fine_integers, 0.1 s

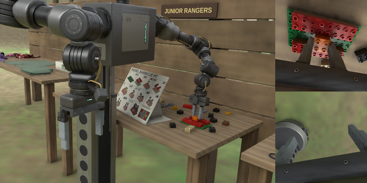R 397 -594 253, 0 0 -100, 0 -100 0, 110. L 318 368 47, -2 -10 -99, 98 -21 0, 31. Base. Camera 896 -1068 541, -56 80 -23, 82 58 3
39662,-59428,25268,-31406,62,31,11000,31835,36842,4728,23914,19353,-1224,3058,0,0,0

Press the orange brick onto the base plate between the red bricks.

39663,-59436,25259,-31403,62,33,11000,31825,36730,4326,24390,19742,-184,19,1,0,1
